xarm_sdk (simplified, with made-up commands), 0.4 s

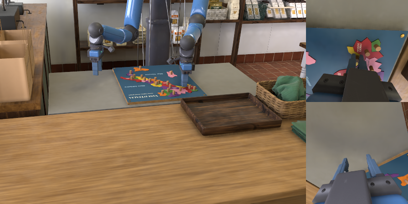R 321 -521 55, 0 1 -100, -87 49 1, 57. L 533 -104 19, 0 0 -100, 97 -25 0, 12. Base. Camera 2025 -867 719, -84 33 -44, 35 94 4
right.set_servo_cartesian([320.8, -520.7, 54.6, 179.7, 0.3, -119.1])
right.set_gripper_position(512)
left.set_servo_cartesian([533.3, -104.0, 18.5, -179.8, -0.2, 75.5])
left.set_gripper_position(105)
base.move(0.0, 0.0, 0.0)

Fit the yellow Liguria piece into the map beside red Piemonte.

right.set_servo_cartesian([320.7, -520.7, 54.6, 179.7, 0.3, -119.1])
left.set_servo_cartesian([533.3, -103.9, 17.6, -179.8, -0.2, 75.7])
left.set_gripper_position(231)
